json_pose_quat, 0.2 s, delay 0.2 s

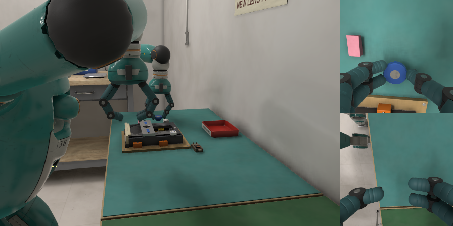R 341 -147 144, 0 -1 -100, 100 8 0, 30, tips 0 -24 130, 12 23 131, -12 23 131. L 434 270 42, -5 0 -100, 100 7 -5, 26, tips 0 22 145, 12 -21 146, -12 -22 146. Base. Camera 372 -767 324, 10 96 -26, 99 -10 0
{"right": {"position": [0.341, -0.147, 0.144], "rotation": [0.005, 0.678, 0.735, -0.003], "gripper": 0.030, "thumb": [0.000, -0.024, 0.130], "index": [0.012, 0.023, 0.131], "middle": [-0.012, 0.023, 0.131]}, "left": {"position": [0.434, 0.270, 0.042], "rotation": [0.018, -0.681, -0.732, 0.016], "gripper": 0.026, "thumb": [0.000, 0.022, 0.145], "index": [0.012, -0.021, 0.146], "middle": [-0.012, -0.022, 0.146]}, "base": [0.000, 0.000, 0.000]}

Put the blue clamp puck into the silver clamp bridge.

{"right": {"position": [0.341, -0.146, 0.144], "thumb": [0.000, -0.024, 0.131]}, "left": {"position": [0.434, 0.271, 0.049], "rotation": [0.019, -0.681, -0.732, 0.017], "gripper": 0.012, "thumb": [0.000, 0.015, 0.142], "index": [0.012, -0.016, 0.145], "middle": [-0.012, -0.016, 0.145]}}
